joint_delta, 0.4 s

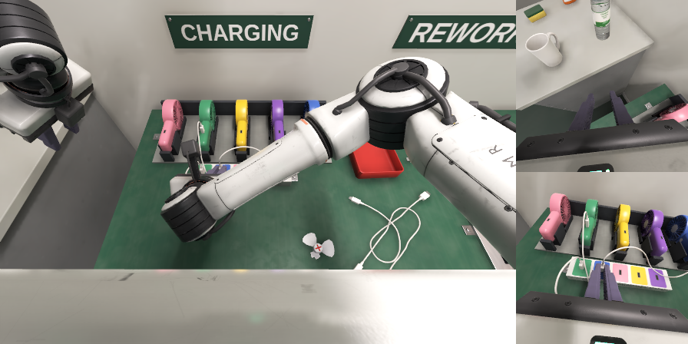R joints 82 -10 -115 99 -144 91 -59, 438 97 55, 72 0 -70, 0 -100 0, 8. L joints 98 61 -98 121 -115 109 126, 435 393 195, 20 54 -82, 94 -34 0, 38. Torso joints 376. Base. Head 0 58. Camera 139 0 530, 53 0 -85, 0 -100 0

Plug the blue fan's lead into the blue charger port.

R482494481477491484504492 L499499500497500499498500 B500500500 E501500
